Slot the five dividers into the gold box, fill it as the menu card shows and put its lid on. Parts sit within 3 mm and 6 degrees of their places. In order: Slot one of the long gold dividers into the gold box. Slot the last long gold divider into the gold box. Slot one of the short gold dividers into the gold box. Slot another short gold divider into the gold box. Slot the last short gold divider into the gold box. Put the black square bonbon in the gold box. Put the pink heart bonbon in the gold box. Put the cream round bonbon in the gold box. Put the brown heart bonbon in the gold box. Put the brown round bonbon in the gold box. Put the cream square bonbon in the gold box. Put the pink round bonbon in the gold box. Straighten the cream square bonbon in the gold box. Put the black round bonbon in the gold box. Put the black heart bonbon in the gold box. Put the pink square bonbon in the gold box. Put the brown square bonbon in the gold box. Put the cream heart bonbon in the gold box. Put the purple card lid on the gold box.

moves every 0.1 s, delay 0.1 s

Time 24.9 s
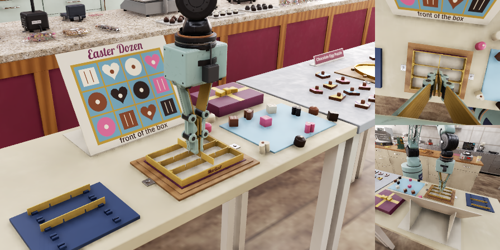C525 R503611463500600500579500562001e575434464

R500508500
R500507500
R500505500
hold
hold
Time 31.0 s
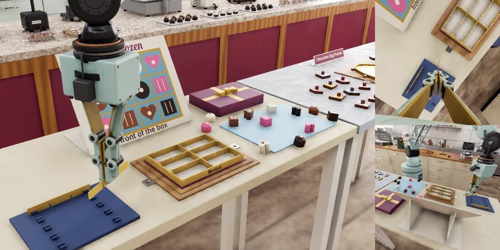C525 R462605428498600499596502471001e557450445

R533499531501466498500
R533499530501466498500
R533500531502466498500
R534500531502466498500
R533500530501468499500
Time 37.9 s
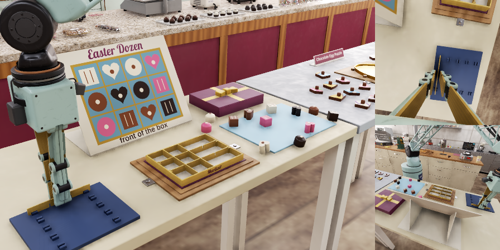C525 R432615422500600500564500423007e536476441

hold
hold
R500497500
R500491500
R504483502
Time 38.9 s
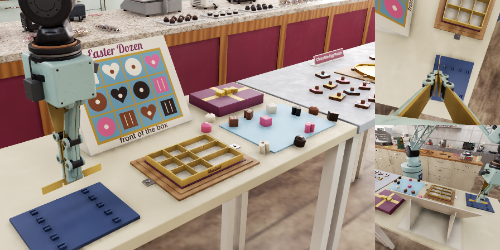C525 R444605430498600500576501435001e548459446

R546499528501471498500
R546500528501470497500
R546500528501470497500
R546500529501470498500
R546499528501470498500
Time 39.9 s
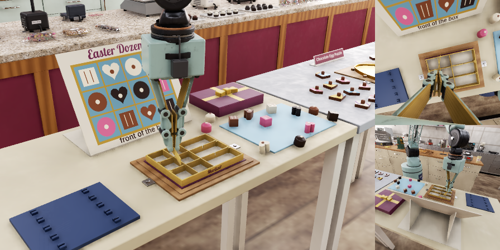C525 R495604460498600499591503540001e578432463

R537501524501481498500
R531503520501489498500
R521506513501495498500
R511508507
R504507503
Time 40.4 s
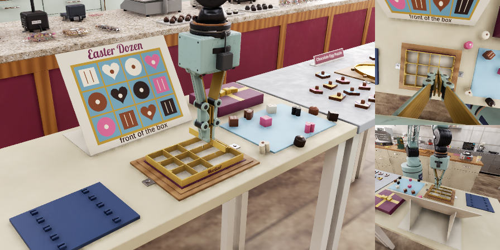C525 R512606470499600499579502562001e584428468

hold
hold
hold
hold
R500504500
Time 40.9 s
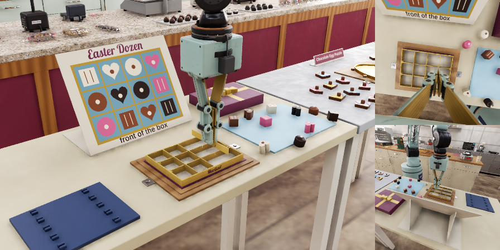C525 R512607470500600500579500562001e583429468

R500508500
R499510500
R500509500
R500509500
R500508500
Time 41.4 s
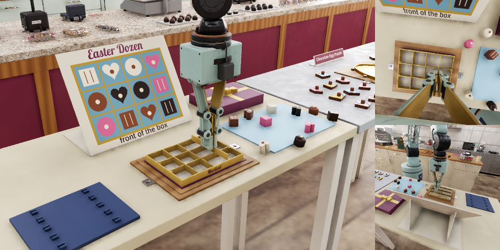C525 R512612470500600500579500561001e580431468

R500507500
R500506500
hold
R500501500
hold
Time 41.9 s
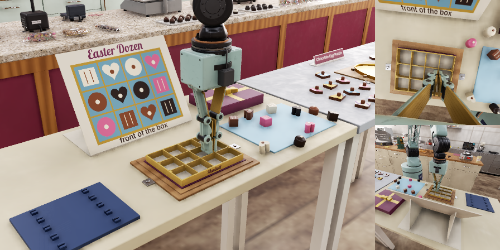C525 R512615470500600500579500562001e578432468

hold
R500501500500500500510
hold
hold
hold
R500499500
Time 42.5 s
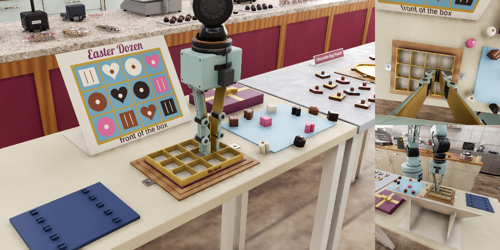C525 R512615470500600500579500561016e578432468

R500491500
R500481500500500500522
R500467500
R500457500
R500458500
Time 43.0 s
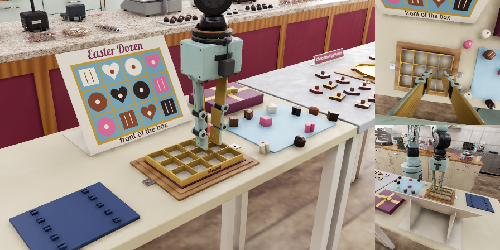C525 R512604470499600500579501561038e588426468

R499466500
R499480500
R501492500
R500499500
hold
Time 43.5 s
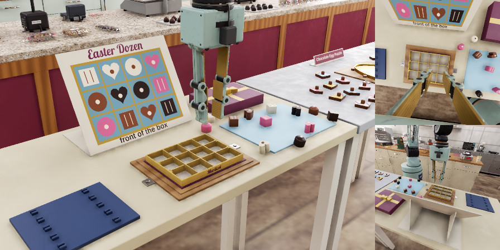C525 R512592470500600500579500561038e595422467

hold
hold
B498500500
B491500500
B482500500
B472500500
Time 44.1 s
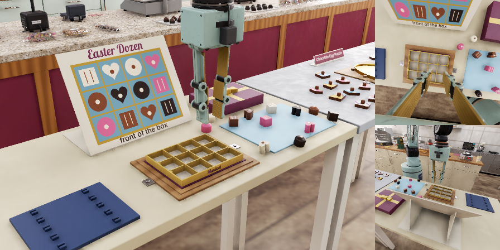C525 R514592472500600500579500561038e597422470

B463500500
B456501499
B449501499
B444500500
B440500500
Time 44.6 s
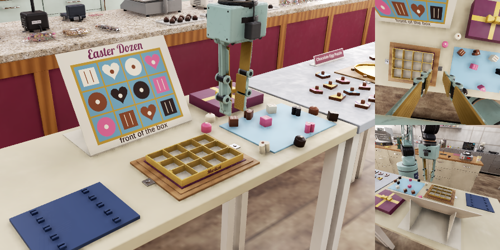C525 R532592486500600500579500561038e617422485

B437500500
B435500499
B436501499
B438501500
B441500500
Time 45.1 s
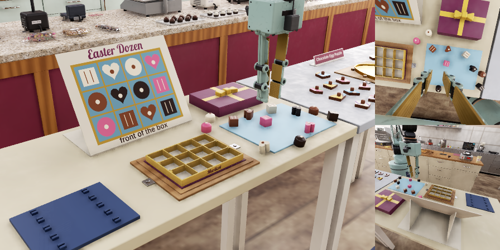C525 R559592508500600500579500561038e644422507

R499500501 B446500499
B452500499
B459500500
B466500500
B475500500
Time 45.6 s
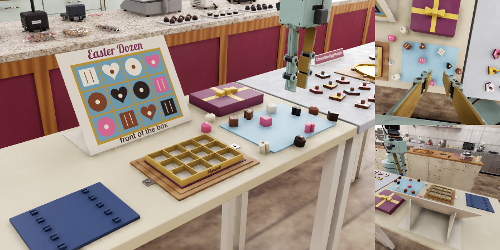C525 R580591525500600499579501561038e664422522

B485500500
B494500500
hold
hold
hold
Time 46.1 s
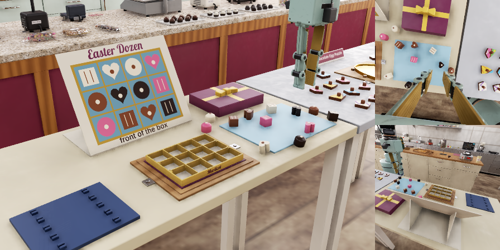C525 R584592528500600500579501561038e667422525

hold
R501493500
R505487500500498500500
R522489499500490502500
R538498499501481505500
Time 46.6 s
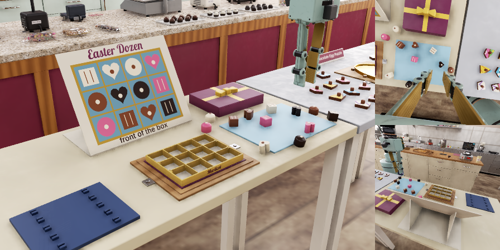C525 R586588528499600500577501564038e673420525

R545503499501474506500
R543508498500471506500
R532514499499474505500
R520520499499479504500
R511524499499481503500
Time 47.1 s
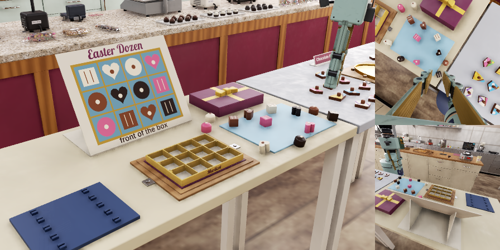C525 R607592527487599497539508592038e687414525

R509525499499482502500
R507524500498485502500
R503525500498488502500
R501519500499493501500
R501512500500497500500
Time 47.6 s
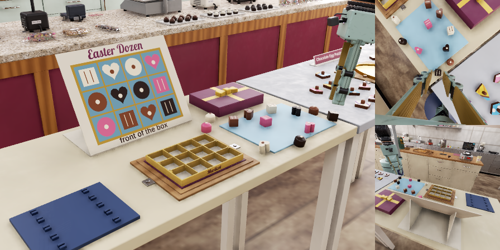C525 R610606527484598491512511599038e676418529

R501505500
hold
hold
hold
hold
